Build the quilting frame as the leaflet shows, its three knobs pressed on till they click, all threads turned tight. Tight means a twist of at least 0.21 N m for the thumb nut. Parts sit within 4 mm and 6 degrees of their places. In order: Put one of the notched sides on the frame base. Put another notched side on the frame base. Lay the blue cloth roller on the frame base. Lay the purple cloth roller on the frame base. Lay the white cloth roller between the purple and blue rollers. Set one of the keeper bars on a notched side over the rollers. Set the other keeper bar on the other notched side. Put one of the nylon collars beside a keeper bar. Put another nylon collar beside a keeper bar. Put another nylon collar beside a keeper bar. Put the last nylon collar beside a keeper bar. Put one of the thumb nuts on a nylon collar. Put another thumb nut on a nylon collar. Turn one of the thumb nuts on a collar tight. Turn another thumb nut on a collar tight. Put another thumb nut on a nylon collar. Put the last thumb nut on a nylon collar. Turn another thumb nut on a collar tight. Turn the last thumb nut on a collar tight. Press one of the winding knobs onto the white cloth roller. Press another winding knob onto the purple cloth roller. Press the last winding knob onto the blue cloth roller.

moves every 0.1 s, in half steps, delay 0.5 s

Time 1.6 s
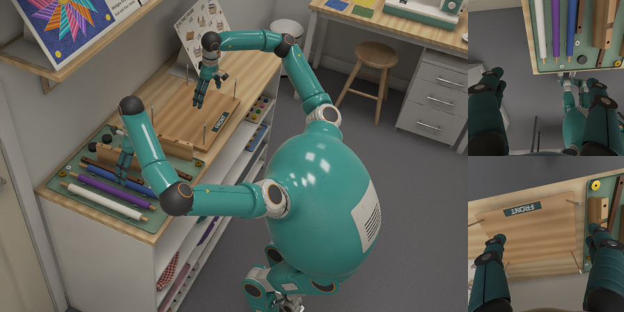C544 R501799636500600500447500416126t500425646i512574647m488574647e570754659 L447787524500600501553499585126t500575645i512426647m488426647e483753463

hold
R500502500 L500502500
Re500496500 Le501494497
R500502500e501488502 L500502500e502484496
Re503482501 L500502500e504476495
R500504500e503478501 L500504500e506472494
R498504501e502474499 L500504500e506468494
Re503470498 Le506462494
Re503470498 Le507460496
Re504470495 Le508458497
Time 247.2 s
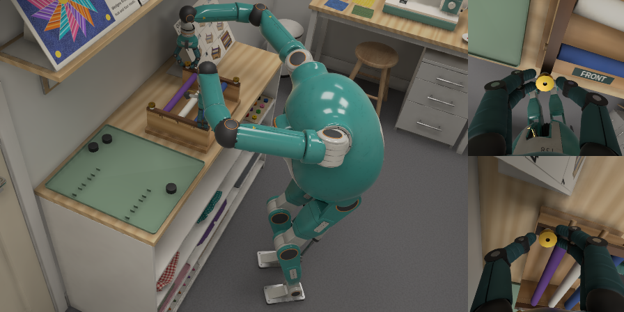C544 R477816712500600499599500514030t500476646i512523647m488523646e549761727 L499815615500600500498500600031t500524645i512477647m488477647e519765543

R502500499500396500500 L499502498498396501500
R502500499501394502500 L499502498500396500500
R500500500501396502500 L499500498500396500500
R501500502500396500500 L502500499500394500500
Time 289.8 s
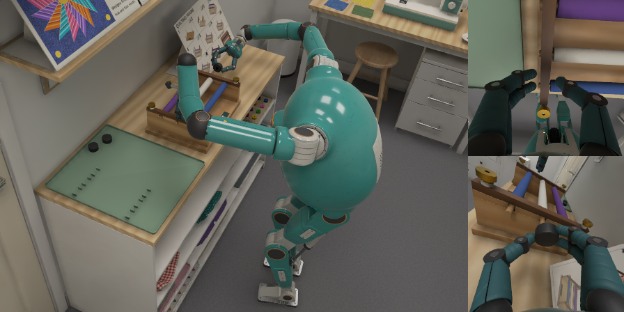C544 R512825718448529420420451534031t500475645i512523646m488524646e607784735 L480813623500600500539500592030t500524645i512478646m488477646e496764551

R498500497502502499500 L500508500
R494500492504502499500 L501516497
R495500489 L501522497
R494498487502500499500 L499522498
R494500487 L500524500
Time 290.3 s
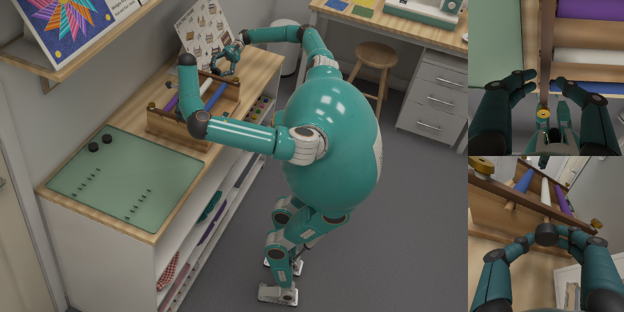C544 R511826715448530420420451534031t500475645i512523646m488524646e606785735 L480813623500600500539500592030t500524645i512478646m488477646e496764551

R494500487 L503524501
R494500487 L503514501
R493498486 L500504500
R494500484
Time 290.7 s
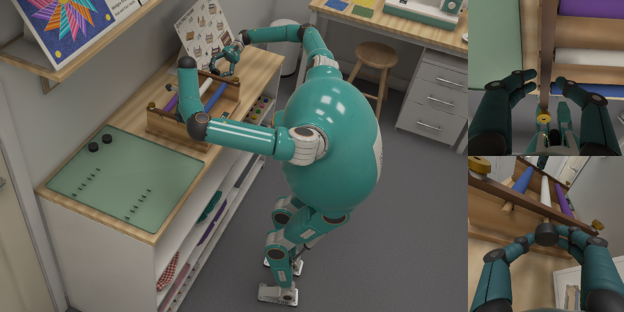C544 R510826713447532421420450534031t500475645i512523646m488524646e607783735 L480817623500600500539500592030t500524645i512478646m488477646e496767550

R496500486
R497500492
hold
R498500497500500500500t500519494i500486496m500484495
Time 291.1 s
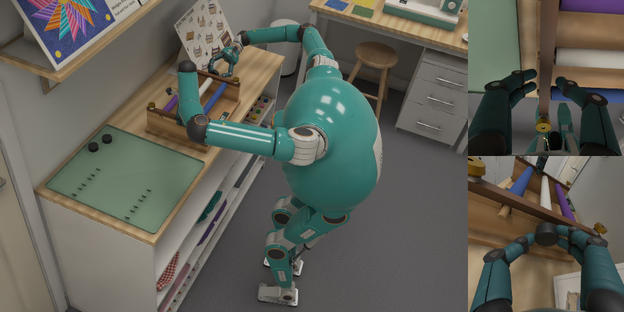C544 R509826710447532421420450533031t500475645i512522646m488524646e606783735 L480820623500600500539500592030t500524645i512478646m488477646e496768550

Rt500521492i500484495m500482494
Rt500524491i500482494m500480493
hold
Lt500496500i500504500m500504500
hold
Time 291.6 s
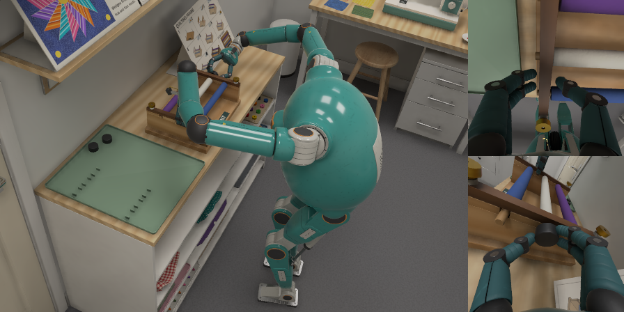C544 R508826709447532421420450533031t500475645i512522646m488524646e606783735 L480820623500600500539500592030t500524645i512478646m488477646e496768550

Lt500496500i500505500
Lt500496500i500505500m500504500
Lt500496500i500505500m500504500
Lt500496500i500505500m500504500
Lt500496500i500499500m500504500
Lt500496500m500499500
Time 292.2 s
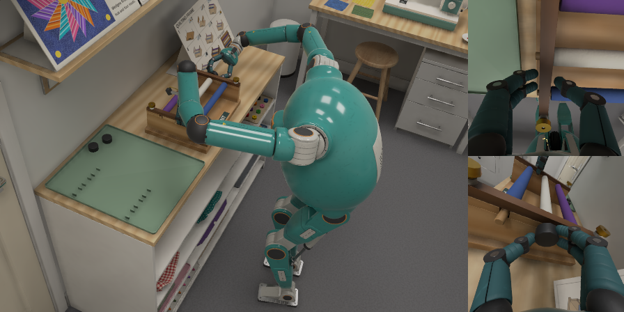C544 R508826709447532421420450533030t500476645i512522646m488524646e606783735 L480820623500600500539500592023t500520645i512481646m488480646e496768550

Lt500492497i500508497m500506498
Lt500484492i500516494m500513494
Lt500477487i500522491m500520491
Lt500478488i500520492m500519492
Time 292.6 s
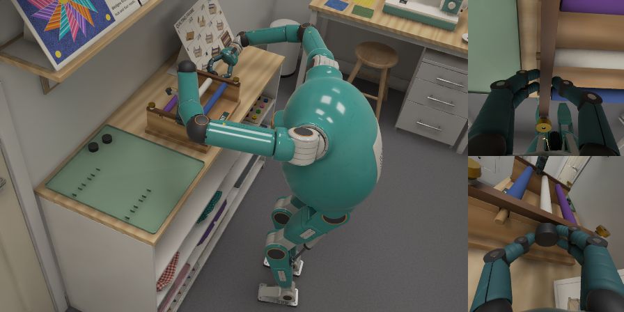C544 R508826709447532421420450533030t500476645i512522646m488524646e606783735 L480820623500600500539500592016t500516646i512483647m488483647e496768550

L500502500i500520492
L501508502
L501512502
R497500495
R496500493
R494500487
R492500484
R492500481
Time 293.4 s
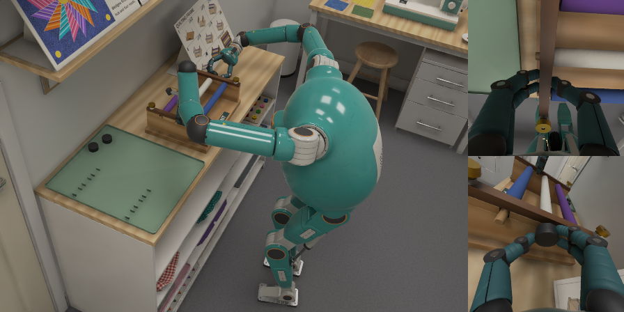C544 R508826709447532421420450533030t500476645i512522646m488524646e606783735 L480820623500600500539500592012t500513644i512485646m488484646e496768550

R492500481
hold
R494500487
R497500495t500524490m500482494
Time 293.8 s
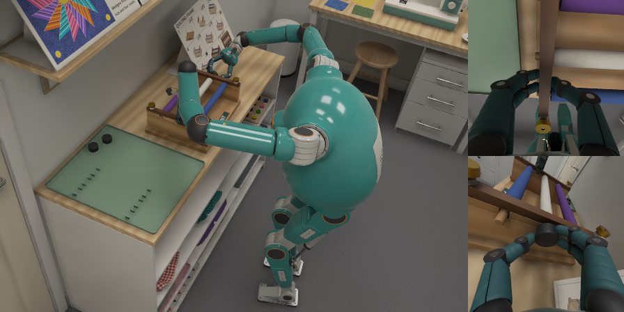C544 R508826708447533422420450534030t500476645i512522646m488524646e606783735 L480821623500600499539501592012t500513644i512485646m488484646e496768550

R501500502
R503500508
R504500514
R506500516t500518493i500487496m500486496
R504500514t500516494i500488496m500487496
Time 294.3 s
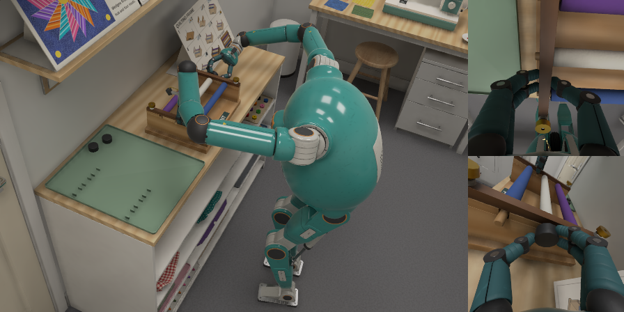C544 R508826708447533422420450534030t500476645i512522646m488524646e606783735 L480821623500600499539501592012t500513644i512485646m488484646e496768550

R503500512500502500500t500519493i500486495m500485496
Rt500522492i500483494m500483495 L500510500500500500500
Rt500524490i500482493m500481493
hold
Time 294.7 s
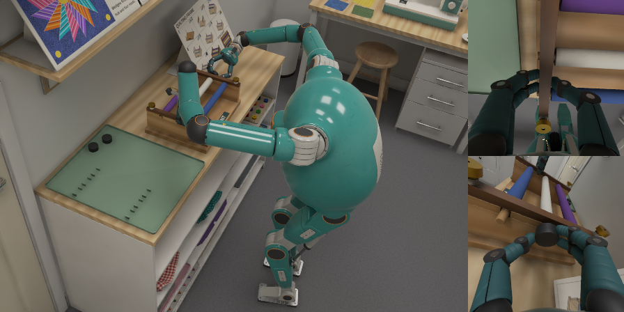C544 R509826710448532421420450533030t500476645i512522646m488524646e606783735 L480821623500600500539500592012t500514644i512485646m488485645e496768550

R500500507 L500506500
R497500499 L500500500
R497500495 L500498500
hold
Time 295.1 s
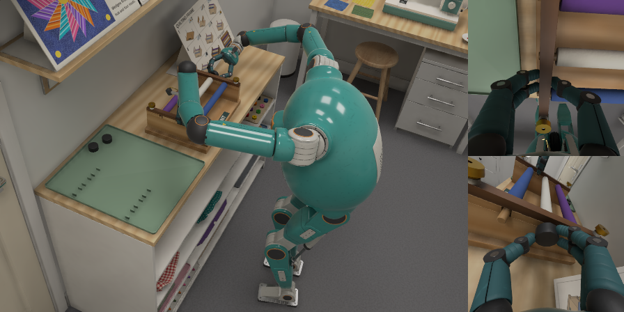C544 R509826710448532421420450533031t500476645i512523646m488525646e606784735 L480821623500600500539500592012t500514644i512485646m488485645e496768550

hold
hold
Rt500521492i500484494m500483494
Rt500511497i500492498m500491498 L500498500t500489496i500511497m500510497
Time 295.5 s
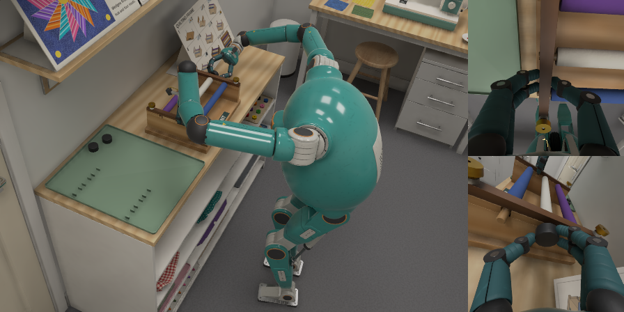C544 R509826709447532421420450534030t500476645i512523646m488525646e607783735 L480820623500600500539500592012t500514644i512485646m488485646e496768550

Rt500501500i500499500m500499500 Lt500501500i500501500m500501500
R499502503t500498500i500501500m500501500 L500496500t500501500i500499500m500499500
Rt500498500i500502500m500503500 Lt500502500i500497500m500497500
R502500503t500497500i500504500m500504500 L500496500t500503499i500496499m500496499
R502500503t500493500i500508500m500507500 Lt500506500i500494500m500494500
R506500513t500493500i500509500m500505500 L501486497500498500500t500506500m500496500
R512502528i500506500 L500464493500496500500t500505501m500497501
